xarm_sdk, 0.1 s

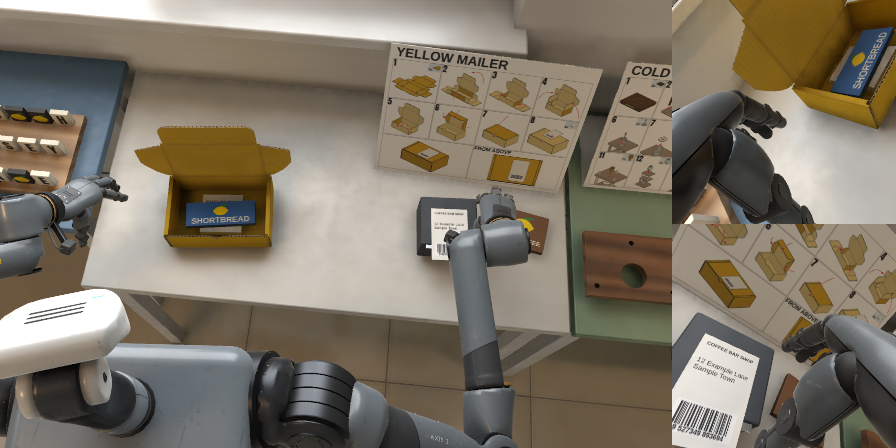R 452 -531 127, 0 1 -100, 97 -23 0, 96, tips 17 -13 122, 29 106 123, 6 107 124, -18 107 121. L 451 231 126, -2 0 -100, -89 46 1, 96, tips 17 13 122, 29 -106 123, 6 -107 125, -18 -107 121. Base. Camera -21 -242 1298, 37 0 -93, 2 -100 1
right.set_servo_cartesian([451.7, -531.4, 126.7, 179.8, -0.4, 76.7])
right.set_gripper_position(850)
right.move_thumb(17.0, -13.0, 121.9)
right.move_index(29.1, 106.0, 123.5)
right.move_middle(5.6, 107.2, 124.4)
right.move_ring(-18.0, 106.9, 120.9)
left.set_servo_cartesian([451.4, 231.2, 126.5, 179.2, -0.4, -117.7])
left.set_gripper_position(850)
left.move_thumb(17.1, 12.9, 121.9)
left.move_index(29.1, -106.1, 123.4)
left.move_middle(5.6, -107.0, 124.5)
left.move_ring(-18.0, -107.3, 120.8)
base.move(0.0, 0.0, 0.0)

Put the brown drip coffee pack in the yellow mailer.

right.set_servo_cartesian([460.6, -579.1, 116.4, 179.8, 0.0, 75.7])
right.move_thumb(17.2, -13.3, 121.7)
right.move_index(29.6, 106.2, 123.6)
right.move_middle(5.6, 107.4, 124.3)
right.move_ring(-17.7, 107.3, 120.6)
left.set_servo_cartesian([451.5, 231.2, 126.3, 179.2, -0.4, -117.6])
left.move_thumb(17.4, 12.4, 121.9)
left.move_index(29.0, -106.1, 123.7)
left.move_middle(5.6, -107.2, 124.5)
left.move_ring(-18.1, -106.5, 120.7)
